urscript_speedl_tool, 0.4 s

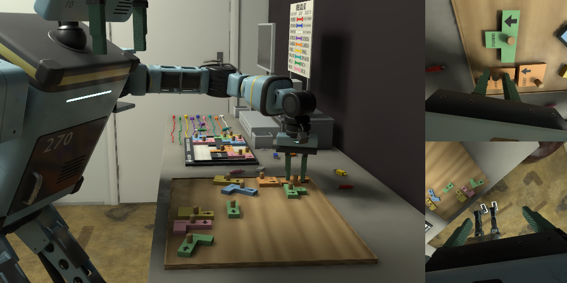R -150 30 770, 0 100 0, -36 0 -93, 110. L 235 410 1235, 0 100 0, -97 0 24, 30. Base. Camera 444, 0 24 97, 100 0 0

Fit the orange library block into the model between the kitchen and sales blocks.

speedl(in_tool([0.000, 0.000, 0.000, 0.00, 0.00, 0.00]), a=5) # right
rq_move(0) # right
speedl(in_tool([0.000, 0.000, -0.002, 0.00, 0.00, 0.00]), a=5) # left
rq_move(255) # left
set_base([0.000, 0.000, 0.000])
